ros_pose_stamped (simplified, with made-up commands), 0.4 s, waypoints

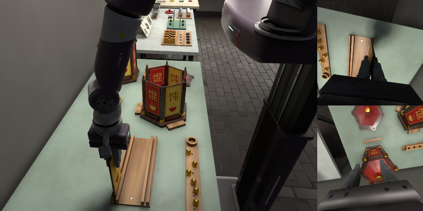R 498 -436 319, 1 0 -100, 3 100 0, 55. L 467 319 143, 0 0 -100, 100 -3 0, 13. Base. Camera 324 734 646, 4 -80 -59, -100 -6 1
right_pose: {position: {x: 0.4975, y: -0.4359, z: 0.3187}, orientation: {x: 0.015, y: 1.000, z: -0.002, w: 0.005}}
right_gripper: {position: 0.0549}
left_pose: {position: {x: 0.4672, y: 0.3195, z: 0.1434}, orientation: {x: 0.717, y: 0.697, z: 0.002, w: 0.002}}
left_gripper: {position: 0.0128}
base: {forward: 0.0000, left: 0.0000, turn_left: 0.000}

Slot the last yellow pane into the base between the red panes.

right_pose: {position: {x: 0.4975, y: -0.4358, z: 0.3188}, orientation: {x: 0.015, y: 1.000, z: -0.002, w: 0.004}}
left_pose: {position: {x: 0.4661, y: 0.3202, z: 0.1480}, orientation: {x: 0.717, y: 0.697, z: 0.002, w: 0.003}}
left_gripper: {position: 0.0058}
base: {forward: -0.0001, left: 0.0002, turn_left: 0.000}
